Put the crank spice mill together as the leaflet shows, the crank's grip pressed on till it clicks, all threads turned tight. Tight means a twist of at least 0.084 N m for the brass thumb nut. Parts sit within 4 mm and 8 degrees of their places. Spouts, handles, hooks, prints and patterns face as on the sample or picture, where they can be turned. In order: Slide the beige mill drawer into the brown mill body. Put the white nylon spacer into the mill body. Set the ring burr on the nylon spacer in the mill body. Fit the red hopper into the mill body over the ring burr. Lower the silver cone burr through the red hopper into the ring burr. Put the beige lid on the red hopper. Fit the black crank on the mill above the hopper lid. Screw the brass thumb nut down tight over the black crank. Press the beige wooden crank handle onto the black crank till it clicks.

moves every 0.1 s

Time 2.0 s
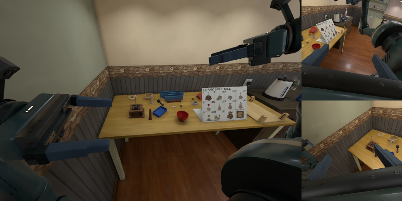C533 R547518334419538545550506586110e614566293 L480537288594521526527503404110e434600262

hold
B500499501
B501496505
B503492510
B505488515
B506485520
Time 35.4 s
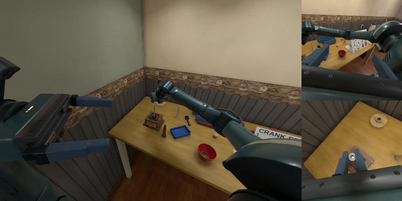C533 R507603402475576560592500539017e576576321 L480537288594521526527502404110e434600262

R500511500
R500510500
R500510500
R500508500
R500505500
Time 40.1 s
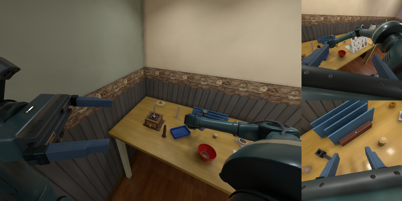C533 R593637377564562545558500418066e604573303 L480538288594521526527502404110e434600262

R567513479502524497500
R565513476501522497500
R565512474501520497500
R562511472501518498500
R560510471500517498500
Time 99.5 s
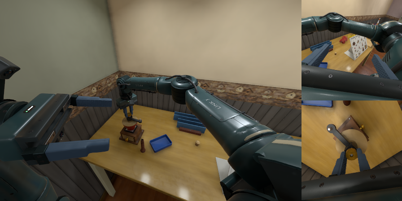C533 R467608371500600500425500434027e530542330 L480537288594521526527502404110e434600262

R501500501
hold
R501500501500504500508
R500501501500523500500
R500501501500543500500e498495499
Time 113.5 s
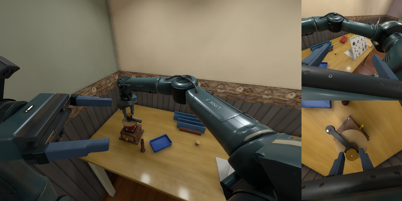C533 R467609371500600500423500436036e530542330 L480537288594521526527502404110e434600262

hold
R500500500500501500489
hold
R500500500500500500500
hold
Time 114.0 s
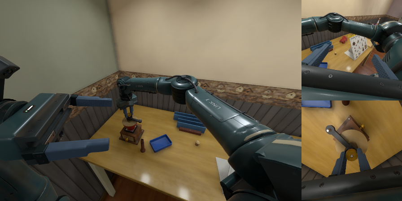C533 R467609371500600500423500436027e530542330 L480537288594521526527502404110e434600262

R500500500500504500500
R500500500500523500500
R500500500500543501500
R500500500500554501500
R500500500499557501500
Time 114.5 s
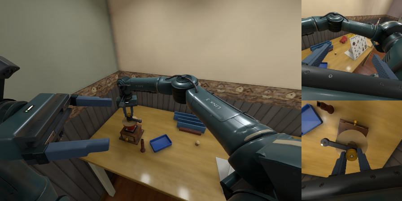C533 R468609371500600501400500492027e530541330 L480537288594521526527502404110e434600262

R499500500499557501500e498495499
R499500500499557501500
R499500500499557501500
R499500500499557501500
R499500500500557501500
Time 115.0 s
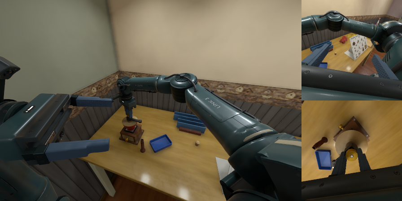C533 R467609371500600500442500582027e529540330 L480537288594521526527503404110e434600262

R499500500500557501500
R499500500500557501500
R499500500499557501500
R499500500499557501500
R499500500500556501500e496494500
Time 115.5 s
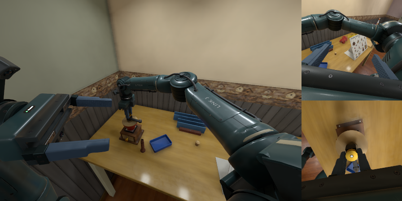C533 R467609371500600500540500592028e529539330 L480537288594521526527502404110e434600262

R499500500500557500500
R499500500499557501500
R499500500499557501500
R499500500500557501500
R499500500500557500500
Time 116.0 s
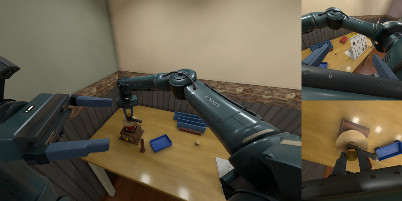C532 R467609371500600501599500513027e528537329 L480537288594521526527502404110e434600262

R499500500499557501500
R499500500499557501500
R499500500500557501500
R499500500500557500500e498493497
R499500500499556501500
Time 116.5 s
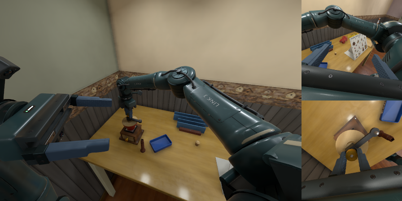C533 R467609371500600501563501422027e527535329 L480537288594521526527502404110e434600262

R500500500499556501500
R500500500500557501500
R500500500500557500500
R499500500499553501500
R499500500499535501500
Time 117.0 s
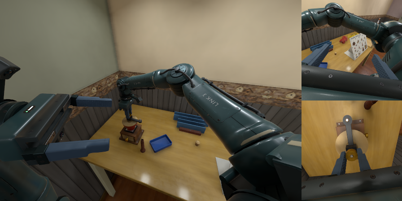C533 R467609371499600501471500404028e526533328 L480537288594521526527502404110e434600262

hold
R500500500500502500500
hold
hold
R500500500500500500509
hold
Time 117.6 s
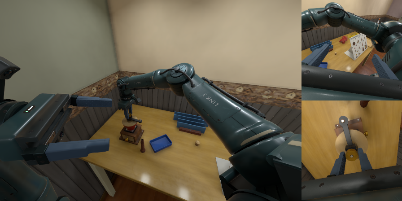C533 R467609371499600501466500406036e526532328 L480537288594521526527502404110e434600262

hold
hold
R500500500500496500500
R500500500500478500500
R500501500500458499500
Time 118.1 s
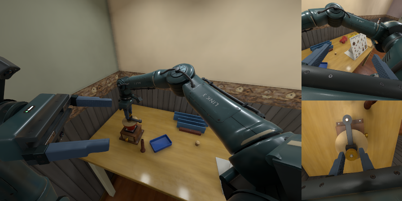C533 R467609371499600500478500403036e526533328 L480537288594521526527502404110e434600262

R500501500501448499500
R500500500501446500500
R500499500500445500500e503501500
R500500500500445499500
R500500500501446499500
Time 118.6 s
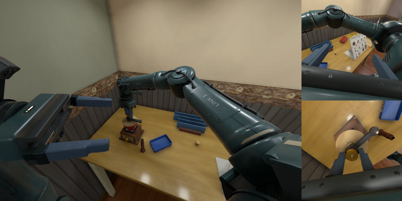C533 R467609371500600500574500433036e527534329 L480537288594521526527502404110e434600262

R500500500501446500500
R501500500501446500500
R500500500500446499500
R499500500500445499500
R499500500501446500500
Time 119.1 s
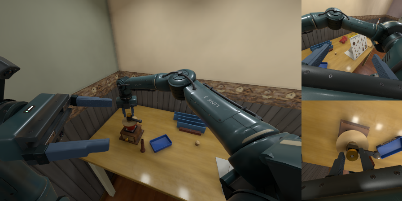C533 R467609371500600500597500525036e528537329 L480537288594521526527502404110e434600262

R500500500501446500500
R501500500501446500500
R500500500500446499500
R500500501500445499500
R500500500500446500500e500500500
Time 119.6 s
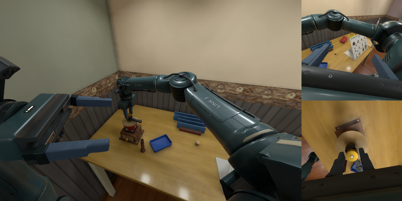C533 R467609371500600500534500594036e529539330 L480537288594521526527502404110e434600262

R500500500501446500500
R500500500501445500500
R500501500500446499500
R501501500500446499500
R500500500501445500500
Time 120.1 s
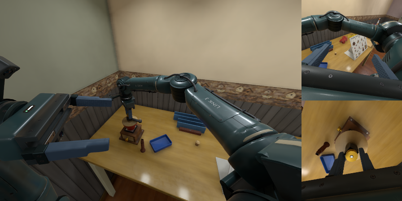C533 R467609371500600500441500581036e529540330 L480537288594521526527502404110e434600262

R500499500501445500500
R500499500501445499500
R500500500500446499500
R500501500500446499500
R500501500500445500500
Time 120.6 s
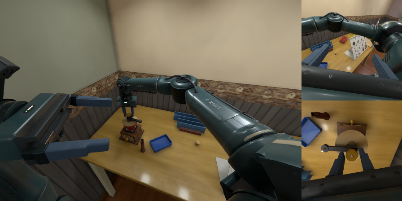C533 R467609371500600500400500495036e530542330 L480537288594521526527502404110e434600262

R499500500501446500500
R500499500501453500500
R500500500500462499500
R500500500500478499500
R499500500500492500500
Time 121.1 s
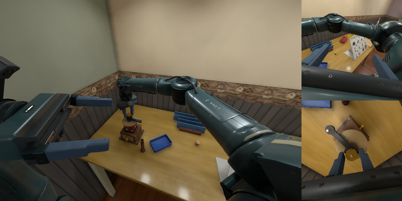C533 R467609371500600500424500436036e530543330 L480537288594521526527502404110e434600262

R500500500
R501500500500500500489
hold
R500500500
hold
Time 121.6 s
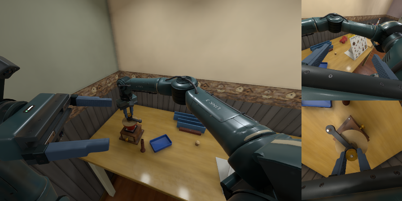C533 R467609371500600500424500435028e530543330 L480537288594521526527502404110e434600262

R500500500500504500500
R500500500500523500500e500495499
R500500500500544500500
R500500500500555501500
R499500500499556501500
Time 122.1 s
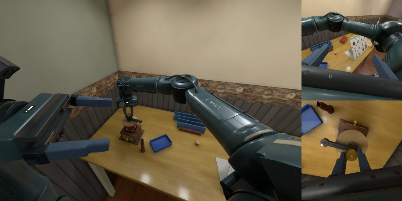C533 R467609371500600501400500492028e530541330 L480537288594521526527502404110e434600262

R499500500499556501500
R499500500499557501500
R499500500500557501500
R499500500500557501500
R499500500500557501500
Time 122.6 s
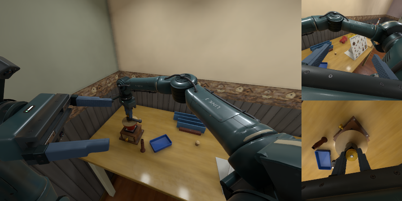C533 R467609371500600501434499575027e529541330 L480537288594521526527502404110e434600262

R499500500499557501500e498495499
R499500500499557501500
R499500500500557501500
R499500500500557501500
R499500500500557501500
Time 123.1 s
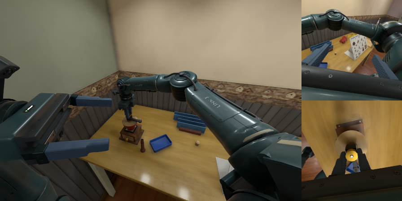C533 R467609371500600501539500592027e529538330 L480537288594521526527502404110e434600262

R499500500499557501500
R499500500499557501500
R499500500500556501500
R499500500500557500500
R499500500499557501500e498493498
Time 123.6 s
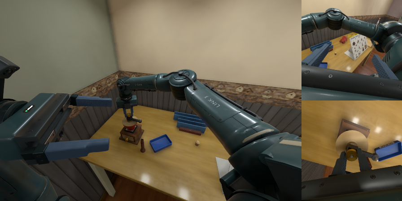C533 R467609371500600501599500514027e528537329 L480537288594521526527502404110e434599262

R499500500499557501500
R499500500500557501500
R499500500500557501500
R499500500499557501500
R499501500499557501500
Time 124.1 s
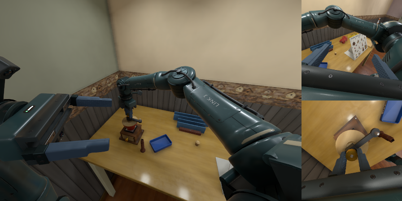C533 R467609371500600501571501430028e527535329 L480537288594521526527502404110e434600262

R500501500499558501500
R500500500500498500500
hold
hold
hold
hold
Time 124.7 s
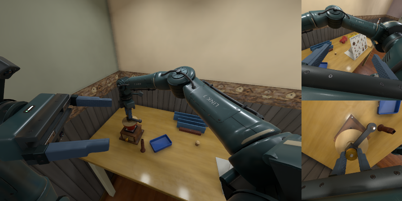C533 R467609370500600500557500418028e527535329 L480537288594521526527502404110e434600262

R500500500500509500497
R500500500500519500500
R500500500500523500500
R500500500500522500500
R500500500500518500500
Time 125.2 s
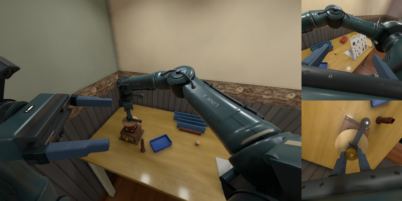C533 R467609370500600500531501405027e527534328 L480537288594521526527502404110e434600262

R500500500500514500500
R501500500500511500500
R501500500500508500500
R500500500500505500500
hold
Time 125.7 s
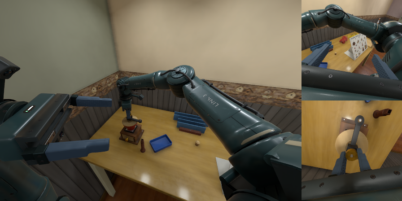C533 R467609371500600501514501401028e526534328 L480537288594521526527502404110e434600262

hold
R500500499500500500512
hold
hold
hold
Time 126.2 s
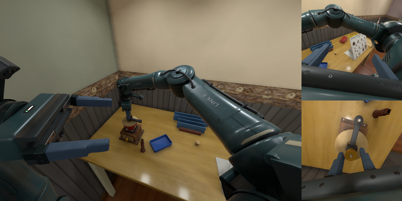C533 R467610370500600501514501401040e526534328 L480537288594521526527502404110e434600262

R500498501
R500492500
R500485500
R504485500500500501500
R511489499501498501500
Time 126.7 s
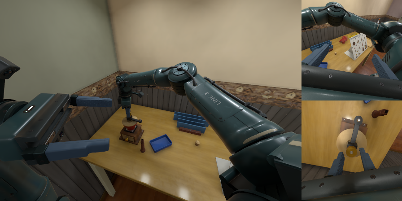C532 R468605370499600501514501401040e528531328 L480537288594521526527503404110e434600262

R525493498503496502500
R538496497505495502505
R551501495507494501500
R558506493508492501500e563487499
R560512491509491499500e567501497
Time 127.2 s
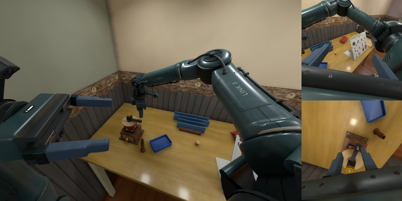C533 R489604368496599511523511403045e553522329 L480537288594521526526502404110e434600262

R559516489510491497500e563513495
R557521488510491495500e560523492
R557524488510491493500e557528488
R557526488510491491500e548530486
R557527488509492489500e541527484
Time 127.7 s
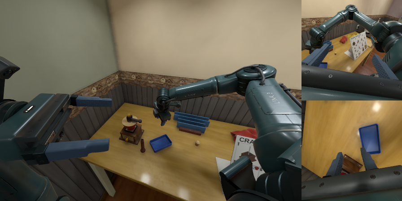C533 R519615362502596528541525412045e584533324 L480537288594521526527502404110e434600262

R557528487507492487500e537527482
R556528487506493486500e533524481
R556529487504494485500e529522481
R556528487503494485500
R556528487501495484500e521515481
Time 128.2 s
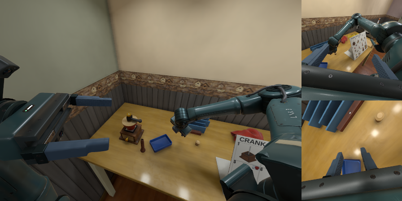C533 R549629354521590539558521421045e601545314 L480537288594521526527502404110e434599263

R554527487499496484500e517512484
R548524489498496486500
R540521492498497487500
R528515495498498490500
R518510497498499493500e501507498
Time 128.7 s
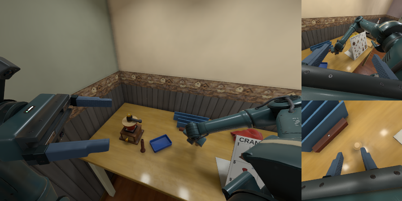C533 R572641349539584538566503425045e606550308 L480537288594521526527502404110e434600262

R509504499498499496500e502506497
hold
R499500500500500500500
hold
hold
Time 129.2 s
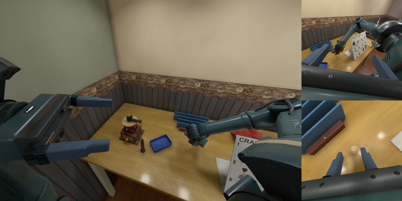C533 R574642349542583537566500425045e607552307 L480538288594521526527502404110e434600262

R505506501
R510513502
R511517504
R509517506
R507513506
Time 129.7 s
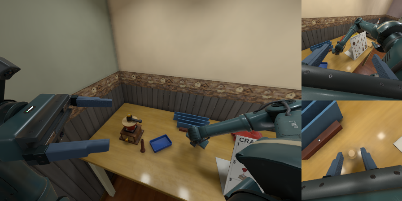C533 R578649350542583537566500425045e606553308 L480538288594521526527502404110e434600262

R505509505
hold
hold
hold
R500500500500500500470
hold
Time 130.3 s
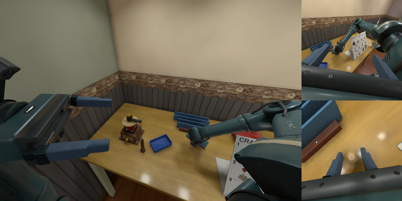C533 R579651352542583537566500425043e606554308 L480538288594521526527502404110e434600262

hold
hold
hold
hold
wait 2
R496495501500498500500
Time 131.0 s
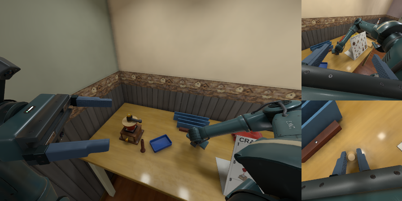C533 R579651352542583537566500425025e606554308 L480538288594521526527502404110e434600262

R490489502500494500500
R475481505500489500500
R461477508500485500500
R447472510500481500500e486492515
R441470510500478499500
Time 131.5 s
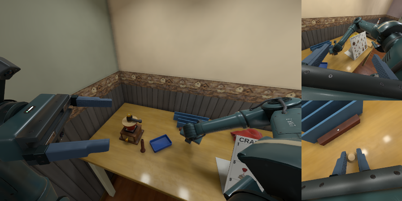C533 R564641355533583545581500441025e603552311 L480538288594521526527502404110e434600262

R439469510501476499500
R439469509500475500500
R439469508500474500500
R437467507500473500500e479486516
R437468505500473500500e477485516
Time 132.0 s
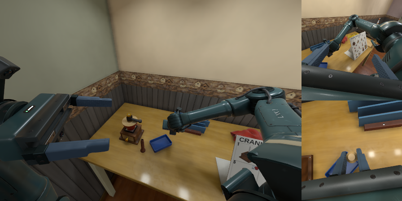C533 R531625360510583555599499483025e593547320 L480537288594521526527502404110e434600262

R438467504500473500500e476484514
R439468502500475501500e475484513
R439469501500477501500e472485513
R445474501500481500500e471486512
R454478501500486500500e472488510
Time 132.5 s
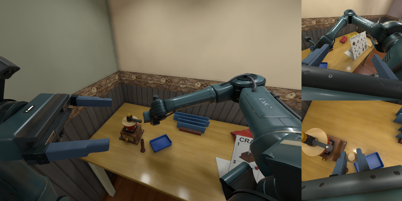C533 R500609361486583554596500526025e579539327 L480537288594521526527502404110e434600262

R467485501500490500500
R478491501500493501500
R489497501
hold
hold
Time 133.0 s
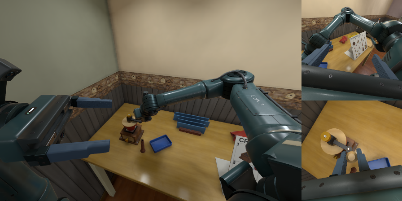C533 R489605362479583552593500536025e572537329 L480538288594521526527502404110e434600262

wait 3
R501500500
hold
R501500500
hold
hold
R495501504
R491501509
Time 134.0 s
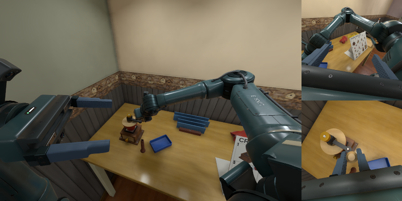C532 R489605362479583552593500536025e572538329 L480538288594521526527503404110e434600262

R488502512
R489504511
R492506508
R495508504
R498509502
